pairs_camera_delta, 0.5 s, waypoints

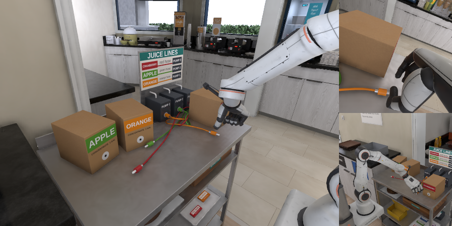R 252 61 911, -21 76 62, 73 -30 61, 14, tips 24 41 154, 25 91 156, 9 62 105, -14 57 93, -30 56 84. Base. Camera 504, 2 -90 -44

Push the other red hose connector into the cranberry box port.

position x=-15 y=+27 z=+6 rotation rx=-0.9 ry=-0.5 rz=-0.1 grip=-1 thumb thumb_x=+0 thumb_y=+1 thumb_z=+0 index index_x=+0 index_y=+1 index_z=+0 middle middle_x=+0 middle_y=+0 middle_z=+1 ring ring_x=+0 ring_y=+0 ring_z=+1 little little_x=+0 little_y=+0 little_z=+0
